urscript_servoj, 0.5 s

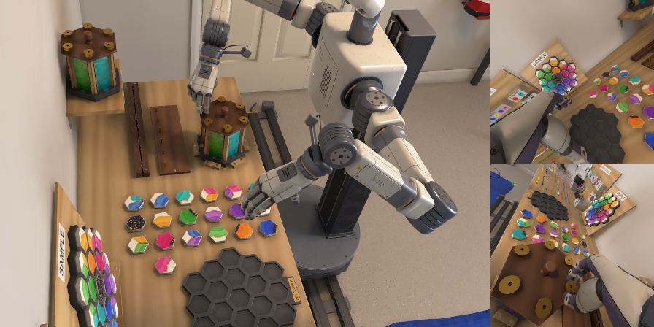R joints 101 34 -95 110 90 -53 16, 493 4 162, 0 0 -100, 46 89 0, 18, tips 15 30 124, 24 63 125, 6 64 125, -10 40 60, -22 40 54. L joints 85 93 -49 105 92 -89 13, 429 499 308, 0 0 -100, -100 0 0, 96, tips 15 12 123, 21 -106 124, 4 -106 125, -13 -107 122, -28 -104 102. Torso joints 625. Base. Camera 723 1140 1197, -22 -64 -74, -97 21 11
servoj([1.7710, 0.5952, -1.6496, 1.9162, 1.5688, -0.9247, 0.2801]) # right
rq_move(207) # right
set_thumb([0.015, 0.030, 0.124]) # right
set_index([0.024, 0.063, 0.125]) # right
set_middle([0.006, 0.064, 0.125]) # right
set_ring([-0.010, 0.040, 0.060]) # right
set_little([-0.022, 0.040, 0.054]) # right
servoj([1.4862, 1.6256, -0.8578, 1.8353, 1.6025, -1.5452, 0.2231]) # left
rq_move(0) # left
set_thumb([0.015, 0.012, 0.123]) # left
set_index([0.021, -0.106, 0.124]) # left
set_middle([0.004, -0.106, 0.125]) # left
set_ring([-0.013, -0.107, 0.122]) # left
set_little([-0.028, -0.104, 0.102]) # left
set_torso([0.625])
set_base([0.000, 0.000, 0.0000])

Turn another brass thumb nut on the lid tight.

servoj([1.9342, 0.3971, -1.7777, 2.0203, 1.1953, -1.3316, 1.5728]) # right
rq_move(247) # right
set_thumb([0.016, 0.038, 0.122]) # right
set_index([0.023, 0.058, 0.124]) # right
set_middle([0.006, 0.059, 0.123]) # right
set_ring([-0.010, 0.041, 0.058]) # right
set_little([-0.022, 0.042, 0.051]) # right
servoj([1.4874, 1.6227, -0.8556, 1.8335, 1.6013, -1.5493, 0.2233]) # left
set_torso([0.624])
set_base([0.000, 0.000, 0.0002])
